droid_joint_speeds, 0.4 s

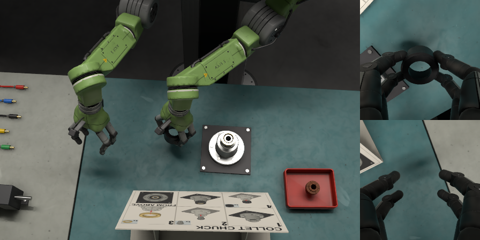R joints 10 -26 71 69 142 116 -124, 525 -276 1024, 34 -6 -94, -24 -97 -3, 60, tips 19 -38 146, 18 38 147, -18 38 146, -18 -38 147. L joints -36 -24 74 52 37 -112 132, 433 -61 958, 14 -11 -98, -51 -86 2, 38, tips 19 27 145, 18 -28 146, -18 -28 146, -18 27 146. Torso joints 826. Base. Camera 858 82 2175, -36 -10 -93, -19 98 -3

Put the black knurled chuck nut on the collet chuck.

[0.00, 0.01, 0.00, -0.01, 0.00, 0.00, 0.00, 0.51, 0.000, 0.000, 0.000, 0.000, 0.000, 0.000, 0.000, 0.000, 0.000, 0.000, 0.000, 0.000, 0.32, -0.77, 0.42, 0.62, 0.02, -0.04, 0.33, 0.81, 0.000, 0.000, 0.000, 0.000, 0.000, 0.000, 0.000, 0.000, 0.000, 0.000, 0.000, 0.000, 0.000, 0.000, 0.000, 0.000]
